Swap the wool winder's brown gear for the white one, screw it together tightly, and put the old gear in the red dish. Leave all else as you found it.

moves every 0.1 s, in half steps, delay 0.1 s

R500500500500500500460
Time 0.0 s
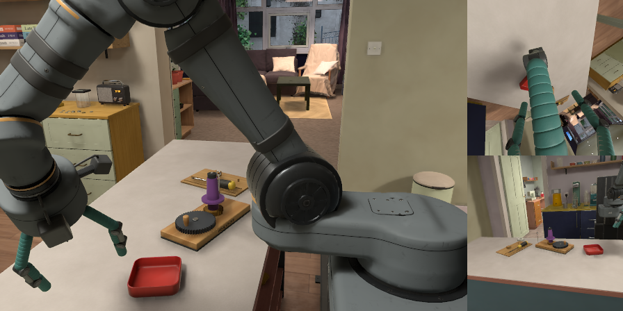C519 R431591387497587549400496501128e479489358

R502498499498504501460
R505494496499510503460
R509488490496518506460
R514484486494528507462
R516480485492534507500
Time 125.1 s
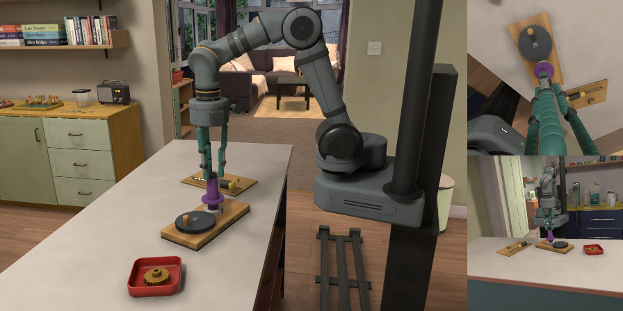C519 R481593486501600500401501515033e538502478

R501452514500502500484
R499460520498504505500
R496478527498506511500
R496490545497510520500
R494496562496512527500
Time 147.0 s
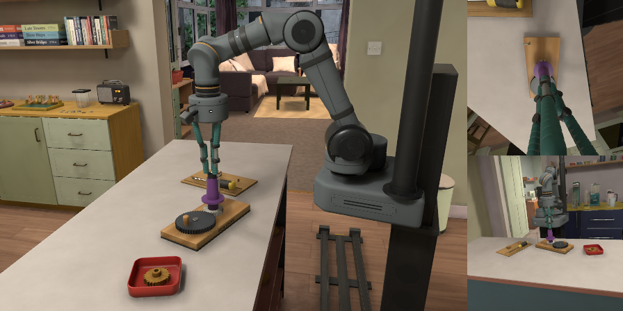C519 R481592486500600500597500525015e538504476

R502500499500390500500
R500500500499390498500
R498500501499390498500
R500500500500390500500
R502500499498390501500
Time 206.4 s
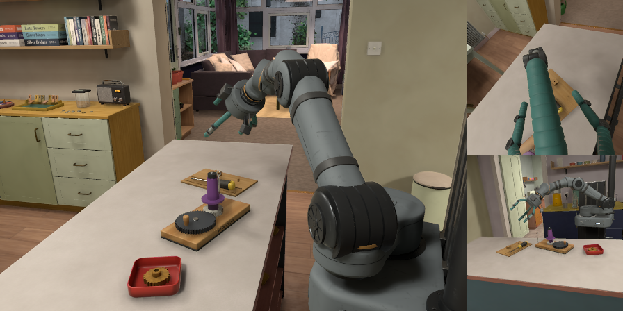C519 R488575541456558569564466569128e530527432

done
